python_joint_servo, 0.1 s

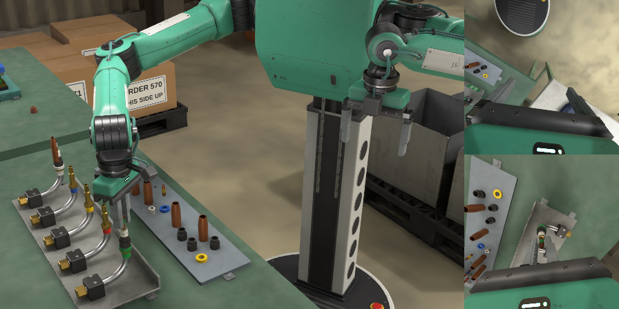R joints 78 23 -82 65 -102 88 -57, 732 -152 165, 0 0 -100, 99 16 0, 17. L joints 90 65 -76 131 99 -100 66, 426 282 331, 0 0 -100, 0 100 0, 110. Torso joints 738. Base. Camera 1501 606 884, -75 -47 -47, -52 85 -1
right.servo_j([1.360, 0.396, -1.431, 1.141, -1.775, 1.536, -0.994])
right.gripper.move(0.017)
left.servo_j([1.568, 1.140, -1.332, 2.278, 1.722, -1.750, 1.153])
left.gripper.move(0.110)
torso.move(0.738)
base.move(0.000, 0.000, 0.000)

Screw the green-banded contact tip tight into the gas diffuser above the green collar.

right.servo_j([1.371, 0.399, -1.454, 1.142, -1.757, 1.525, -1.444])
